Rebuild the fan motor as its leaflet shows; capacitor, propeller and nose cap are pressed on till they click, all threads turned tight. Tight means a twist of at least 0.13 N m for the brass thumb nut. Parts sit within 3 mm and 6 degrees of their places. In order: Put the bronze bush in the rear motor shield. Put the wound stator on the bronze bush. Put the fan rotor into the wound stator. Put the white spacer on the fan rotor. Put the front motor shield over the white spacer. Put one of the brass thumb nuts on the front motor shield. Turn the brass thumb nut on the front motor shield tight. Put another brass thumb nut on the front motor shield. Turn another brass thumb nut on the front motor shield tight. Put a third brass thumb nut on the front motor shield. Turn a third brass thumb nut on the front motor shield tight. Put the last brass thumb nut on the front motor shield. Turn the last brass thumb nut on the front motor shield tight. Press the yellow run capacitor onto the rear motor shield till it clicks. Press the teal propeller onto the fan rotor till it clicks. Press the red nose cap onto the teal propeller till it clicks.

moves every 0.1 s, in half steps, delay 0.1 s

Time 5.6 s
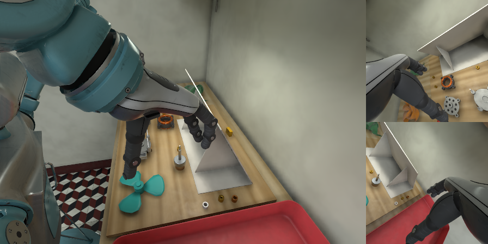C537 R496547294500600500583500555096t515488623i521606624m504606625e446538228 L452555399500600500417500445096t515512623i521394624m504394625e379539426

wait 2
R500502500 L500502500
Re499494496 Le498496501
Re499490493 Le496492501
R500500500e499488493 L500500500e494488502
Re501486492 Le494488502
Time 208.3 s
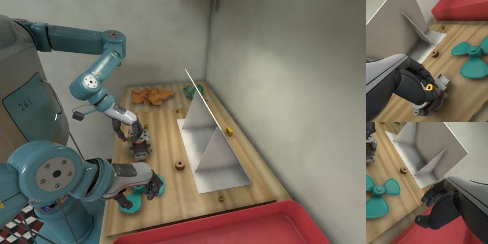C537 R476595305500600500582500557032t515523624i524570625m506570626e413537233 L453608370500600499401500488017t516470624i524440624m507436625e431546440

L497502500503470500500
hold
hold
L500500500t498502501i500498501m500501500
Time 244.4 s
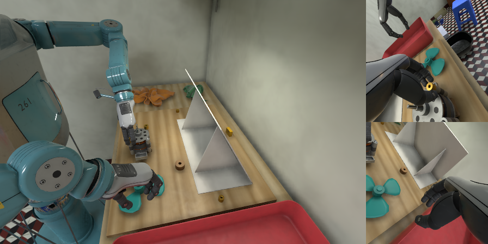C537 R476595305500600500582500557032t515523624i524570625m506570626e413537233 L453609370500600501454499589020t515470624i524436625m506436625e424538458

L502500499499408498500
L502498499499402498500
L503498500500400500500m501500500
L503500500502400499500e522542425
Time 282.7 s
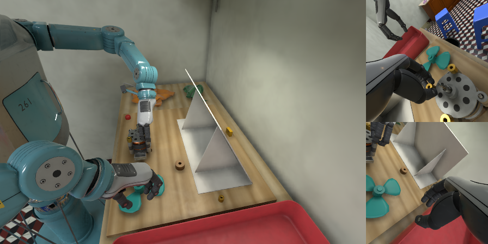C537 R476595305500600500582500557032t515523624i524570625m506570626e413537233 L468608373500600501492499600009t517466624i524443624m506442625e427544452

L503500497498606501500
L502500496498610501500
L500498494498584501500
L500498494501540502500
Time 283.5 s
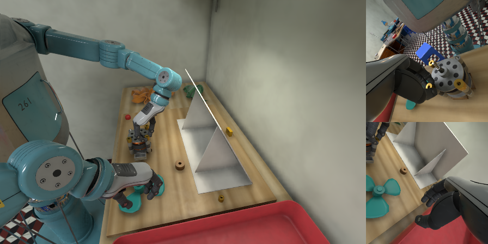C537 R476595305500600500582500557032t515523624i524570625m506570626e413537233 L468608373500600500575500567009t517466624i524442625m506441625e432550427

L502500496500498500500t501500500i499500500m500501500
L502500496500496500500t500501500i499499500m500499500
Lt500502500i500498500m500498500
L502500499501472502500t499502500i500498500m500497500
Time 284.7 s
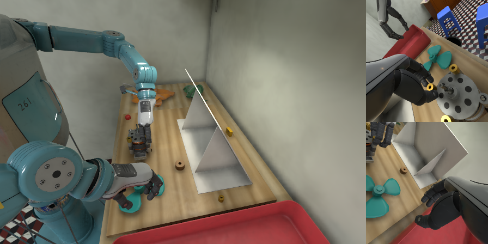C537 R476595305500600500582500557032t515523624i524570625m506570626e413537233 L468608373500600501476499597019t517471624i524437625m506436625e425546454

L500500500500426500500
L500500500498420501500
L503498500499412498500i500499500
L502500499499406498500
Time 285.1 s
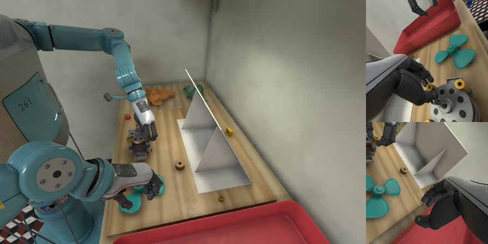C537 R476595305500600500582500557032t515523624i524570625m506570626e413537233 L468608373499600501428499570020t516471624i524437625m506436625e424546456

L502500499500402500500t499500500e516534446
L503500500502398499500
L501500502502398499500
L500500500501398502500e517528410
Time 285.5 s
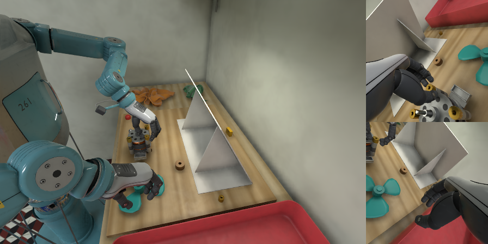C537 R476595305500600500582500557032t515523624i524570625m506570626e413537233 L468608373500600499400500506020t515471624i524436625m506436625e427553447

L500500500501398502500e515520405
L499502498503398500500e516498406
L497502500504398502500e513486409
L498500501503398503500e512470413
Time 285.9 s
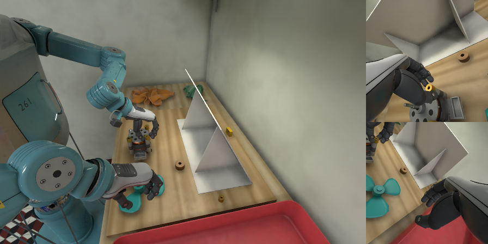C537 R476595305500600500582500557032t515523624i524570625m506570626e413537233 L468608373500600499423499436020t515471624i524436625m506436626e430557428

L497500500501402502500e510456423
L498498501502436499500
L500498500502476499500e501486480
L500500500500496500500
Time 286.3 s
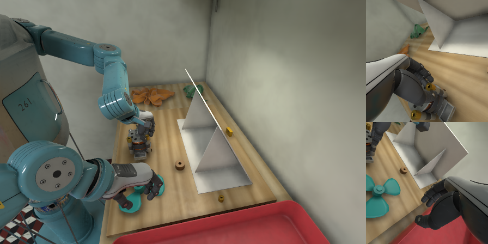C537 R476595304500600500582500557032t515523624i524570625m506570626e413537233 L468608373500600500477500403020t515471624i524436625m506436626e432551413

hold
Lt500498500i500502500m500503500
Lt500495500i500505500m500505500
L500500500500502500500m500505500
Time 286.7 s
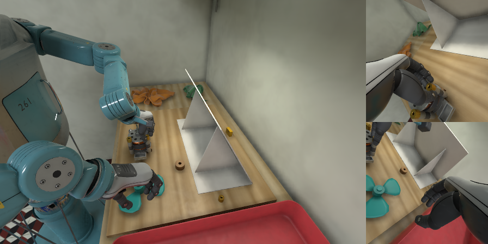C537 R476595304500600500582500557032t515523624i524570625m506570626e413537233 L468608373500600500479500402019t515470624i524436625m506436626e432550412

L500500500500504500500t500496500i500505500m500505500
Lt500501500i500505500m500501500
L500500500500502500500i500506500
L500500500500502500500t500495499i499502499m500503498
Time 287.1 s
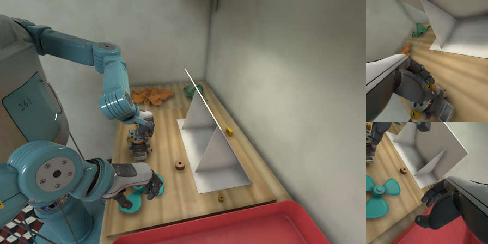C537 R476595305500600500582500557032t515523624i524570625m506570626e413537233 L468608373500600500477500403012t515468625i524441626m506440626e432550413

L500500500500504500500t501490497i499503498m500506497
Lt501489497i499503498
L500500500500502500500i499504498m500506498
L500500500500508500500
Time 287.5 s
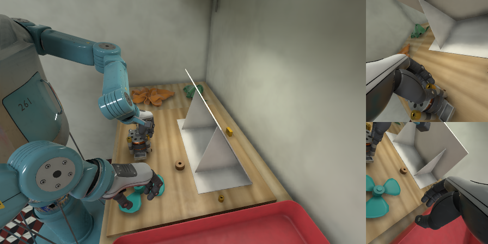C537 R476595305500600500582500557032t515523624i524570625m506570626e413537233 L468608373500600500475500403010t515466624i524442625m506441625e432550413

L500500500500544500500
L500500500500584500500e506490564
L500500500500606500500e500496585
L503500500500610500500t500489497i499505499m500506498
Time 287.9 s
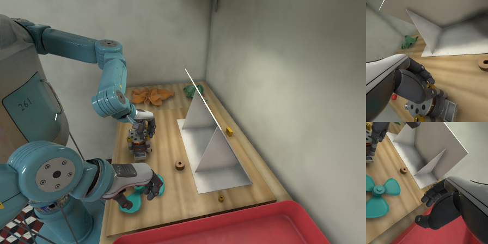C537 R476595304500600500582500557032t515523624i524570625m506570626e413537233 L468608373500600500446500416009t516466624i524443625m506442625e433548420

L503500500500610500500t499488496m500506497
L502500499498610501500t499487496i499505498
L502500499498610501500i499505498
L502500499498610501500
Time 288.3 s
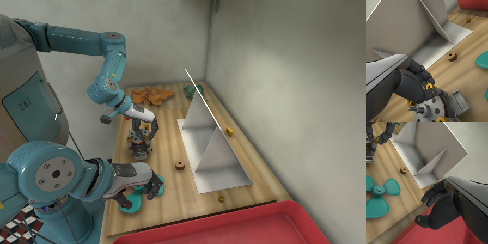C537 R476595305501600500582500557032t515523624i524570625m506570626e413537233 L468608373500600500402500483009t516466624i524443625m506442625e431545440

L502500499500608500500e479468564
L502500499498604501500
L503500500498590501500
L503500500497572500500
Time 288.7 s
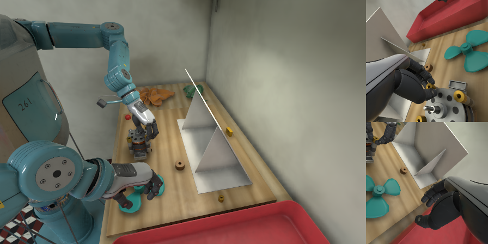C537 R476595305500600500582500557032t515523624i524570625m506570626e413537233 L468608373500600501419499559009t515466624i524444625m506442625e427538454

L503500500498562501500
L504500499500558500500
L506500498500560500500
L505500496500562500500e499564493
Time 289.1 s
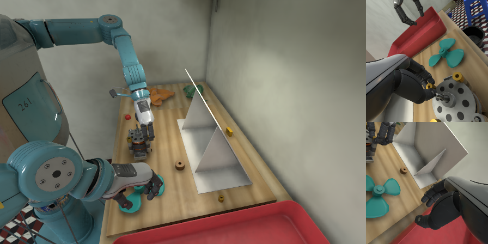C537 R476595304501600500582500557032t515523624i524570625m506570626e413537233 L468608373500600501462499592009t516466624i524443625m506442625e427535454

L503500497498564501500e498580483
L504500499498574501500e504576462
L503500497500592500500
L502500496501606502500
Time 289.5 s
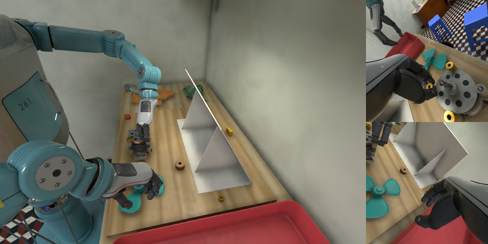C537 R476595305501600500582500557032t515523624i524570625m506570626e413537233 L468608373501600500505499600009t516466624i524443625m506443625e427548450

L502500496501612502500
L499498496498588501500
L499498496498544501500t497487495i499505498m500505498
hold
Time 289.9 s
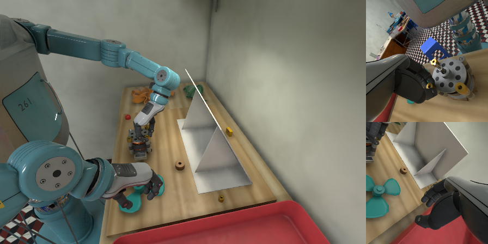C537 R476595304500600500582500557032t515523624i524570625m506570626e413537233 L468608373501600499573500568009t517466624i524442625m506443625e432550427

L500498497501502502500
hold
Lt496488496
Lt498494498i499503499m500503499
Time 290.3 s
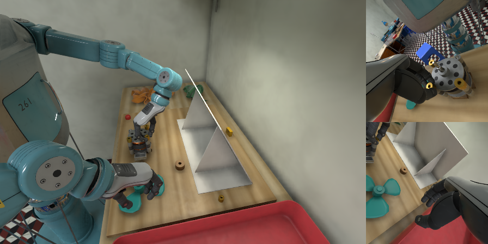C537 R476595305500600500582500557032t515523624i524570625m506570626e413537233 L468608373500600499575500567009t517465624i524442625m507442625e432550427

L499500496501498502500t501500500i500501500m500501500
L499500496501496502500t500501500i500499500m500499500
Lt500501500i500498500m500498500
L500500497500474500500t499501500i500497500m500497500
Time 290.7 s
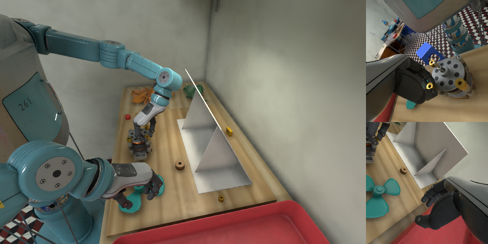C537 R476595305500600500582500557032t515523624i524570625m506570626e413537233 L468608373500600500574500567011t518468624i525441625m507442625e432550427

L499500498500436500500t499502500i500497500m500497500e489502579
L498500501501408502500t499502500i500497500m500497500
L500500503500400503500t500502499i500498500
L500500500498404501500e473488585
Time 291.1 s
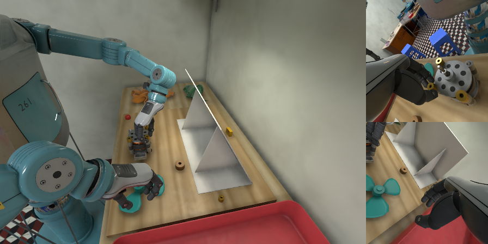C537 R476595305500600500582500557032t515523624i524570625m506570626e413537233 L468608373501600501542499591017t516470624i525438625m507438625e430550440

L497500500497412500500t500499500i500499500m500498500
L498498501499418498500t499500501
L498500501498424501500i499499500
L499500498498428501500e493486517
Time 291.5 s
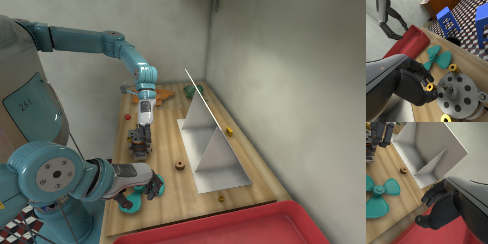C537 R476595305500600500582500557032t515523624i524570625m506570626e413537233 L468608373501600501477499597019t516471624i525436625m507436625e425546454

L499502498498426501500
L500500500500420500500
L503500500500414500500
L503498500499408498500
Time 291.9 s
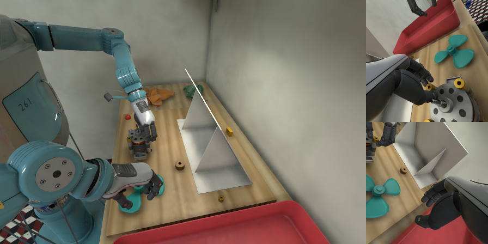C537 R476595305500600500582500557032t515523624i524570625m506570626e413537233 L468609373499600501429499571020t516471625i524436625m507436625e424545456

L502500499500402500500
L502500499502398499500e522530431
L500500500502396499500
L501500502502398499500
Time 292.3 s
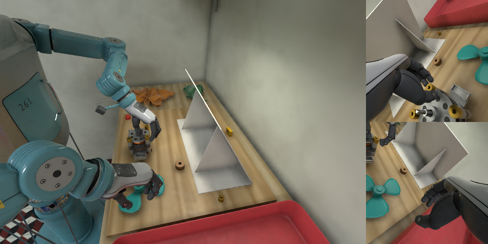C537 R476595305500600500582500557032t515523624i524570625m506570626e413537233 L468608373499600499400499508020t516471625i524436625m507436625e427553447

L500500500501398502500e514524406
L497502500503398503500e516496406
L497502500503398503500e513486409
L500500500503398500500e512474413
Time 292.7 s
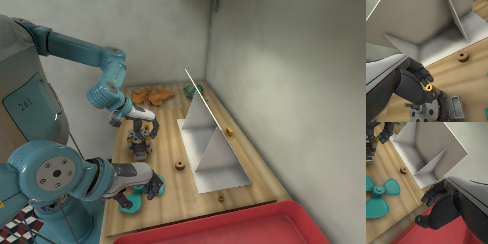C537 R476595305500600500582500557032t515523624i524570625m506570626e413537233 L468608373500600499422499438020t516471625i524436625m507436625e430557429

L500500500503402500500e511458419
L500498500502432499500e506464447
L500496500500472500500
hold
